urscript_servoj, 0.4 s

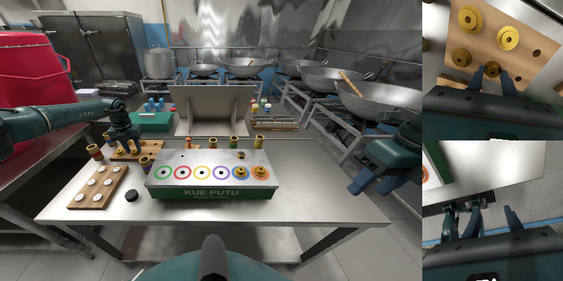R joints 109 86 -86 131 -74 106 -133, 296 -341 195, -1 0 -100, 0 -100 0, 50. L joints 97 40 -115 59 -75 75 -154, 584 355 44, 0 0 -100, 17 -98 0, 36. Torso joints 307. Base. Head 1 38. Camera 116 1 467, 79 1 -62, 1 -100 0
servoj([1.8957, 1.5078, -1.5060, 2.2863, -1.2886, 1.8508, -2.3228]) # right
rq_move(139) # right
servoj([1.6875, 0.7033, -2.0018, 1.0311, -1.3048, 1.3144, -2.6932]) # left
rq_move(171) # left
set_torso([0.307])
set_base([0.000, 0.000, 0.0000])
set_head([0.0128, 0.6644])

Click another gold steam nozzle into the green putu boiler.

servoj([1.6781, 0.7023, -2.0013, 1.0291, -1.3077, 1.3052, -2.6933]) # left
